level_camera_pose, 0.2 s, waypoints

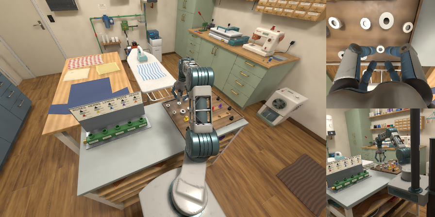R 130 605 710, 0 100 0, -93 0 36, 41, tips 0 -30 158, 30 0 158, 0 30 157, -30 0 158. Base. Head -23 46. Camera 703, 0 72 70, 100 0 0
R532651428500600500407500536041t500500500i500500500m500500500r500500500 B500500500 E500500

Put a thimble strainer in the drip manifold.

R532654428500600500407500536042
